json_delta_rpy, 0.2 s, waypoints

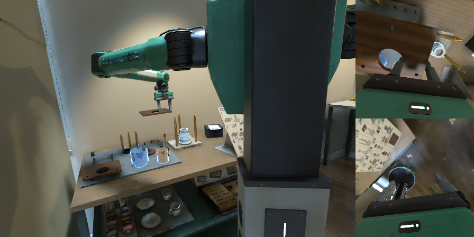R 480 -367 472, 0 0 -100, 0 -100 0, 110. L 532 436 256, -1 0 -100, 52 -86 0, 57. Base. Camera -578 164 461, 96 17 -22, 16 -98 -7

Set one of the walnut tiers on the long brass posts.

{"right": {"position": {"x": 0.1, "y": -0.4, "z": -0.4}, "rotation": {"roll": 0.1, "pitch": 0.0, "yaw": 0.0}}, "left": {"position": {"x": 29.1, "y": -46.2, "z": 6.0}, "rotation": {"roll": 0.0, "pitch": -0.1, "yaw": -0.1}, "grip": 0.43}}
